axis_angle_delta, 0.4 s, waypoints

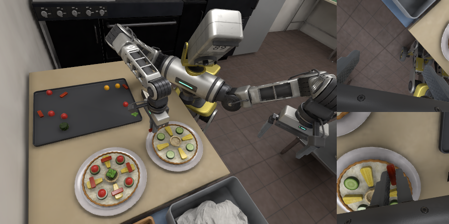R 391 17 84, 0 -1 -100, -47 -88 1, 12. L 292 413 235, 0 0 -100, 0 -100 0, 110. Base. Camera 772 232 675, -61 -27 -74, -54 83 14

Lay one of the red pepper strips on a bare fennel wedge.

right position: -0.3 9.5 -0.5; rotation: 0.91 -0.27 -0.33 0.4; gripper: 1.1
left position: 0.0 0.0 0.0; rotation: -0.98 0.05 0.17 0.1
base: 0.0 0.0 0.0
